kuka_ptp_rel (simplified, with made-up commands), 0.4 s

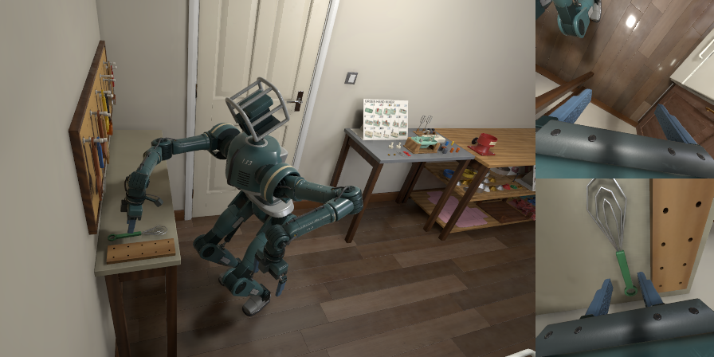R joints 92 6 -84 59 77 -92 71, 595 -27 53, 19 -7 -98, 32 95 0, 44. L joints 19 114 -27 114 109 -76 12, 317 471 57, 0 0 -100, 0 100 0, 110. Torso joints 239. Base. Camera 908 945 961, -61 -58 -54, -75 64 15

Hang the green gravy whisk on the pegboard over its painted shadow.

R: PTP_REL {A1 -3.18, A2 -0.15, A3 -0.91, A4 -0.65, A5 -2.02, A6 2.83, A7 -0.48}
R: GRIP(43.8)
